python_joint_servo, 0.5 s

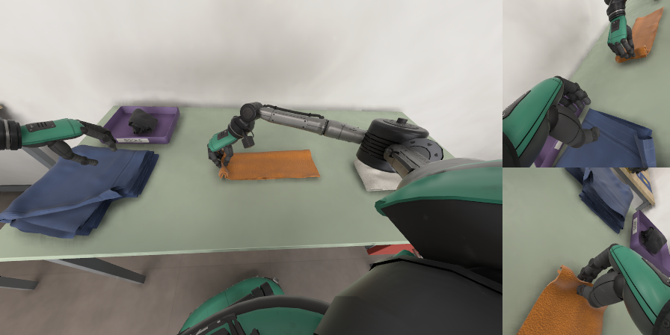R joints 69 49 -73 91 93 -55 -37, 528 -139 837, -2 -2 -100, 36 93 -2, 5, tips 15 35 124, 22 54 126, 6 54 126, -13 50 123, -28 49 109. L joints 70 52 -61 81 115 -57 -55, 589 173 947, 11 -29 -95, -37 88 -31, 42, tips 15 -18 124, 21 -75 125, 4 -76 125, -13 -75 122, -28 -78 109. Torso joints 244. Base. Head -26 43. Camera 128 -36 1292, 57 -32 -76, -43 -90 5
right.servo_j([1.209, 0.862, -1.279, 1.585, 1.624, -0.962, -0.638])
right.gripper.move(0.005)
right.move_thumb(0.015, 0.035, 0.124)
right.move_index(0.022, 0.054, 0.126)
right.move_middle(0.006, 0.054, 0.126)
right.move_ring(-0.013, 0.050, 0.123)
right.move_little(-0.028, 0.049, 0.109)
left.servo_j([1.227, 0.901, -1.058, 1.407, 2.006, -0.999, -0.951])
left.gripper.move(0.042)
left.move_thumb(0.015, -0.018, 0.124)
left.move_index(0.021, -0.075, 0.125)
left.move_middle(0.004, -0.076, 0.125)
left.move_ring(-0.013, -0.075, 0.122)
left.move_little(-0.028, -0.078, 0.109)
torso.move(0.244)
base.move(0.000, 0.000, 0.000)
head.move(-0.451, 0.750)

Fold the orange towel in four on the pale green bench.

right.servo_j([1.264, 0.949, -1.247, 1.650, 1.715, -1.008, -0.653])
right.gripper.move(0.000)
right.move_thumb(0.022, 0.079, 0.099)
right.move_index(0.019, 0.028, 0.113)
right.move_middle(0.005, 0.040, 0.119)
right.move_ring(-0.013, 0.047, 0.122)
left.move_index(0.021, -0.075, 0.126)
left.move_middle(0.004, -0.075, 0.125)
left.move_ring(-0.012, -0.075, 0.122)
